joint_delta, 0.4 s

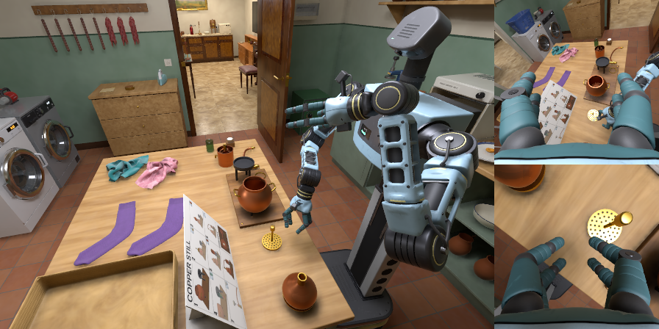R joints 28 18 -70 102 22 -74 117, 386 49 108, 28 27 -92, 70 -71 0, 34, tips 19 -25 131, 19 25 131, -19 25 131, -19 -25 131. L joints 56 39 -11 134 -96 89 -92, 411 91 602, 51 -73 -46, -86 -42 -28, 112, tips 19 66 131, 19 -66 131, -19 -66 131, -19 66 131. Torso joints 812. Base. Camera 653 667 867, -10 -82 -57, -99 14 -2

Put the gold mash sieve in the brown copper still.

R517500514495521494486501t500500500i500500500m500500500r500500500
